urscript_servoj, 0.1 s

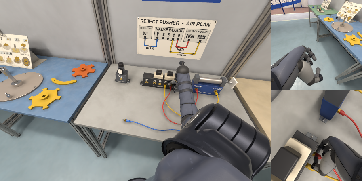R joints 8 32 44 81 14 -95 102, 395 -671 37, 61 14 -78, -59 -56 -57, 6, tips 17 31 107, 18 59 108, 7 45 63, -10 43 55, -22 42 51. L joints -23 58 38 130 62 -71 67, 437 384 238, 28 -52 -81, -82 -57 8, 14, tips 17 -26 107, 17 -68 108, 7 -43 74, -10 -40 66, -21 -39 60. Torso joints 782. Base. Head -42 45. Camera 110 -54 636, 52 -47 -71, -67 -74 0
servoj([0.1433, 0.5658, 0.7734, 1.4224, 0.2367, -1.6661, 1.7754]) # right
rq_move(239) # right
set_thumb([0.017, 0.031, 0.107]) # right
set_index([0.018, 0.059, 0.108]) # right
set_middle([0.007, 0.045, 0.063]) # right
set_ring([-0.010, 0.043, 0.055]) # right
set_little([-0.022, 0.042, 0.051]) # right
servoj([-0.4076, 1.0047, 0.6607, 2.2772, 1.0834, -1.2444, 1.1770]) # left
rq_move(217) # left
set_thumb([0.017, -0.026, 0.107]) # left
set_index([0.017, -0.068, 0.108]) # left
set_middle([0.007, -0.043, 0.074]) # left
set_ring([-0.010, -0.040, 0.066]) # left
set_little([-0.021, -0.039, 0.060]) # left
set_torso([0.782])
set_base([0.000, 0.000, 0.0000])
set_head([-0.7357, 0.7897])

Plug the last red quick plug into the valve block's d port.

servoj([0.1424, 0.5643, 0.7735, 1.4243, 0.2367, -1.6651, 1.7763]) # right
rq_move(211) # right
set_thumb([0.017, 0.025, 0.107]) # right
set_index([0.017, 0.069, 0.108]) # right
set_middle([0.007, 0.044, 0.068]) # right
set_ring([-0.010, 0.042, 0.059]) # right
set_little([-0.022, 0.041, 0.054]) # right
servoj([-0.4080, 1.0041, 0.6616, 2.2777, 1.0837, -1.2449, 1.1768]) # left
rq_move(216) # left
set_middle([0.007, -0.043, 0.073]) # left
set_base([0.000, 0.000, 0.0004])
set_head([-0.7337, 0.7895])
